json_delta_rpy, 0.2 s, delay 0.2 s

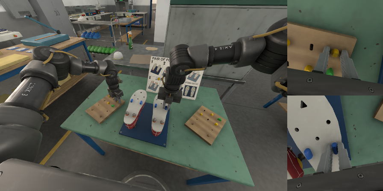R 486 -58 163, 0 0 -100, -11 -99 0, 13. L 595 294 31, 0 0 -100, -44 -90 0, 25. Base. Camera 131 13 593, 70 12 -71, 16 -99 0

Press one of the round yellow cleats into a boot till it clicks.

{"right": {"position": {"x": -0.7, "y": 0.1, "z": 3.0}, "grip": 0.22}, "left": {"position": {"x": 0.2, "y": 0.2, "z": 2.9}, "grip": 0.00}}
